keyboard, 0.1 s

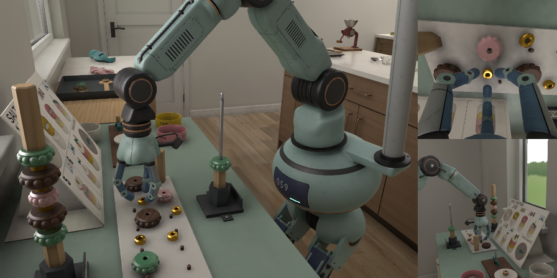R -151 424 718, 0 100 0, -17 0 -99, 33, tips 0 -25 147, 21 12 147, -21 12 146. Camera 460, 0 37 93, 100 -1 0

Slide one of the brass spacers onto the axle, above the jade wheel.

> f3
